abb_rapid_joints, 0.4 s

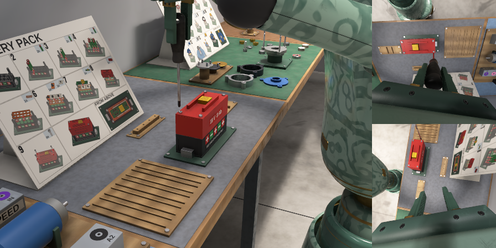R joints 109 45 -64 86 -115 129 94, 533 -210 288, 0 42 -91, 100 0 0, 42. L joints 120 20 -80 86 157 -136 -95, 505 73 271, 1 0 -100, 59 81 1, 33. Torso joints 239. Base. Camera 426 915 467, 7 -90 -42, -100 -7 0
T_ROB_R: MoveAbsJ [108.6,45.1,-63.9,86.0,-114.8,128.9,93.6], vmax, fine, tool0;
T_ROB_R: g_MoveTo 41.6;
T_ROB_L: MoveAbsJ [120.3,19.6,-79.7,85.7,157.2,-136.4,-95.1], vmax, fine, tool0;
T_ROB_L: g_MoveTo 33.4;
Set_torso [239.1];
Set_base [0.0,0.0,0.0];

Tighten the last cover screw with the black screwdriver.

T_ROB_R: MoveAbsJ [108.6,45.1,-63.9,86.0,-114.8,128.8,93.6], vmax, fine, tool0;
T_ROB_L: MoveAbsJ [127.5,15.5,-91.3,75.4,157.0,-126.2,-67.6], vmax, fine, tool0;
T_ROB_L: g_MoveTo 23.5;
Set_base [-0.1,0.1,0.0];
